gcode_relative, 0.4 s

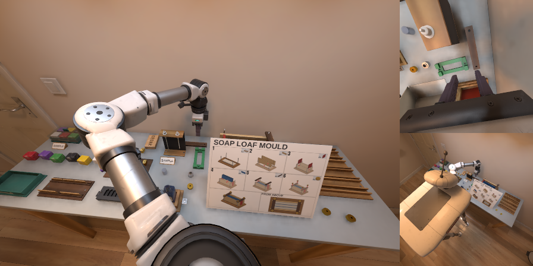R 778 66 1011, -1 1 -100, 100 0 -1, 40. Base. Camera 252 8 1487, 73 7 -68, 10 -100 0

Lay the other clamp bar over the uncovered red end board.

G91 G1 X33.8 Y27.0 Z-56.3
